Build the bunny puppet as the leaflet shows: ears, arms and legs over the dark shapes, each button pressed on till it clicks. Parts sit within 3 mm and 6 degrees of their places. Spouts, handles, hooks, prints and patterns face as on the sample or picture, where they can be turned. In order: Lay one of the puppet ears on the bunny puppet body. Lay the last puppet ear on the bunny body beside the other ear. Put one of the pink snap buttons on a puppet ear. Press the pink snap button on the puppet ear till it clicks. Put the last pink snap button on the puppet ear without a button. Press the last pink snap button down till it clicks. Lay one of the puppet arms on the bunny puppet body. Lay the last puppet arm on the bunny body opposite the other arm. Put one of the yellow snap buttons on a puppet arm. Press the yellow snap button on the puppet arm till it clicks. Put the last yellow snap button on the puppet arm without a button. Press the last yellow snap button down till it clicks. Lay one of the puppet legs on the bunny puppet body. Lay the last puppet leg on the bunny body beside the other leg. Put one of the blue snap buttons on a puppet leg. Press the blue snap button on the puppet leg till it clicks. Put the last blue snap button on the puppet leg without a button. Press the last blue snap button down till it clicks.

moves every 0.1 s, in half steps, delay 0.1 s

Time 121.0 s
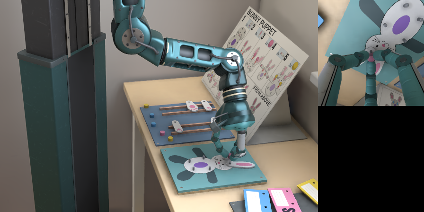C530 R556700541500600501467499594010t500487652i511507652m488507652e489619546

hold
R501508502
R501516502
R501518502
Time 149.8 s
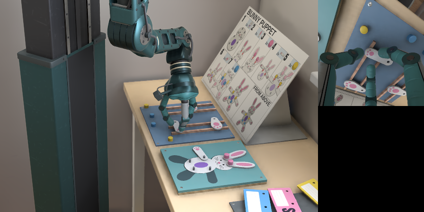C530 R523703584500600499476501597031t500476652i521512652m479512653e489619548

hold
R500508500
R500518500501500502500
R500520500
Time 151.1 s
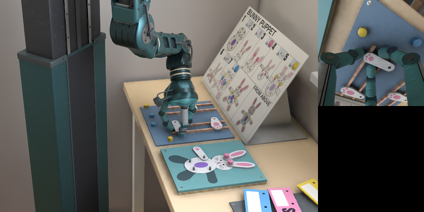C530 R523708584500600500476500597029t500478652i520512652m480511653e490619550

Rt500504500i496498500m505497500
Rt500502499i497498499m503498499
Rt500503498i495497497m505497497
R500498500
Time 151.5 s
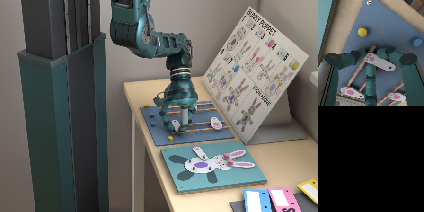C530 R523708584500600500476500597024t500481653i518511653m482510653e490619550

R500484500i496498498
R500470497m504498498
R505464483500502500500
R511466466
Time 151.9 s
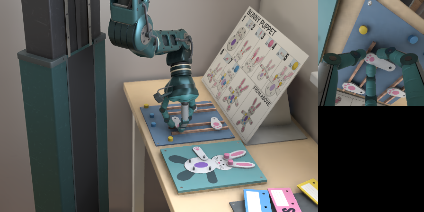C530 R523704583500600500476500597023t500481652i518510652m483510652e489619549

R519476441500504500500
R527486419500506500500
R533494401500508500500
R535498394499508498500
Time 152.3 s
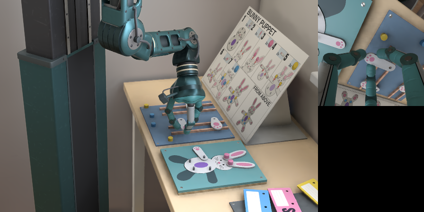C530 R527699570499600501479499598023t500481652i518510652m482510652e484619542

R536502391499506498500
R537502390499506498500
R540500390499508498500
R539502392499508498500
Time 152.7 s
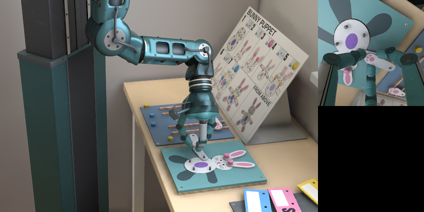C530 R535699548499600501484499599023t500481652i518510652m482510652e476618541

R535508397497506497500
R531514405497506497500
R526514427
R519510451497504500500
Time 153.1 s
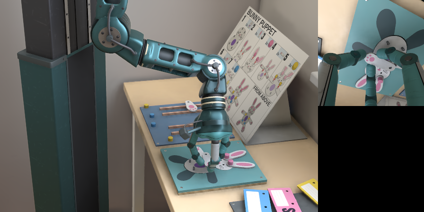C530 R541701528500600501489499599023t500481652i518510652m482510652e477619546

R511506476
hold
hold
hold
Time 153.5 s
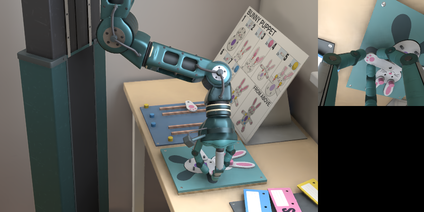C530 R543702523500600500490500600023t500481652i518510652m482510652e481619547

R500506500
R500512500
R500516500500502500500
R500516500
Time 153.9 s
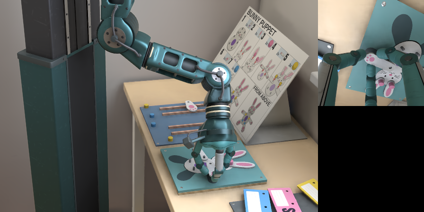C530 R543704523500600500490500600023t500481652i518510652m482510652e481619547

R500512500
R500508500
hold
hold
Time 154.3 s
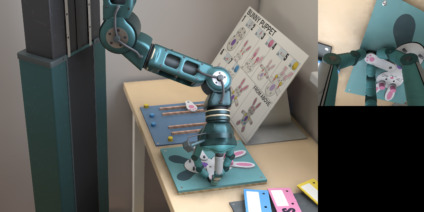C530 R543706523500600500491500600023t500481652i518510652m482510652e483619547

hold
Rt500501500i498499499m502499499
Rt500501500i499500500m501500500
Rt500499500i501501500m499500500
Rt500498500i502501500m498501500
Rt500497500i502501500m498501500
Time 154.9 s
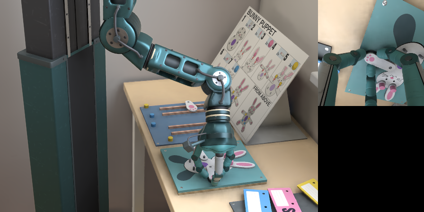C530 R543706523500600500491500600024t500481652i518511652m482510652e483619547

Ri502501500m498501500
hold
hold
R500496500
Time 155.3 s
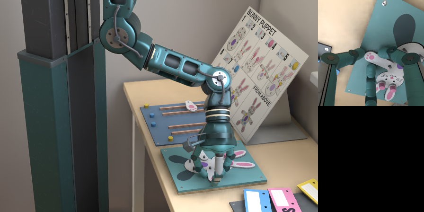C530 R543706523500600500491500600029t500478652i520512652m480511652e483619547

R500488500
R500482500t500499500
R500478500
R500482500t500499500
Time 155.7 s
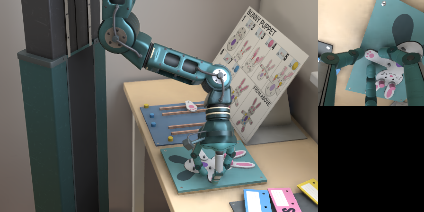C530 R543704523500600500491500600030t500477652i521512652m480512652e482619547

R500490500t500499500
hold
hold
R491494515500498500500t500503500i498499500m502499500
